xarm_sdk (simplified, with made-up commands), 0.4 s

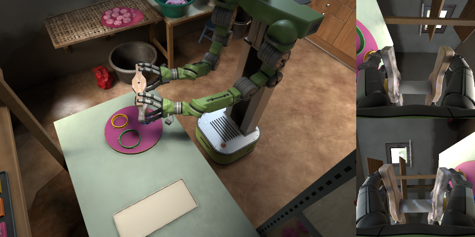R 646 -92 234, 94 -33 0, 0 0 -100, 126, tips 18 -74 146, 18 74 146, -18 73 146, -18 -74 146. L 729 91 236, 87 -49 0, -1 0 100, 126, tips 19 74 145, 18 -74 146, -18 -73 146, -18 74 146. Base. Camera 922 764 1071, -30 -52 -80, -87 49 0
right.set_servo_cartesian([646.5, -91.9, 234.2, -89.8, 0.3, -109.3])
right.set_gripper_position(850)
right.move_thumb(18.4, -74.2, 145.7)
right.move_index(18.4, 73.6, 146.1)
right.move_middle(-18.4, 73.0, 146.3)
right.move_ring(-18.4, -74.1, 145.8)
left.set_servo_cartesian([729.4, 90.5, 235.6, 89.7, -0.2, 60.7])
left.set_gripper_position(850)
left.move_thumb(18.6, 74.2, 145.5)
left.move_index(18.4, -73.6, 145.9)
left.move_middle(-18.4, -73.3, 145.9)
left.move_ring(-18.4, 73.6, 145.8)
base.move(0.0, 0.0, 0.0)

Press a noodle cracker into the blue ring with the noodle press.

right.set_servo_cartesian([652.5, -92.2, 230.9, -90.5, 0.3, -109.1])
right.set_gripper_position(787)
right.move_thumb(18.4, -58.6, 150.3)
right.move_index(18.4, 49.3, 152.7)
right.move_middle(-18.4, 47.1, 152.2)
right.move_ring(-18.4, -49.2, 151.9)
left.set_servo_cartesian([735.4, 89.8, 232.1, 89.6, -0.5, 60.6])
left.set_gripper_position(792)
left.move_thumb(18.5, 60.8, 149.5)
left.move_index(18.4, -47.9, 152.1)
left.move_middle(-18.4, -46.4, 151.9)
left.move_ring(-18.4, 48.8, 151.8)
base.move(1.3, -0.3, 0.0)
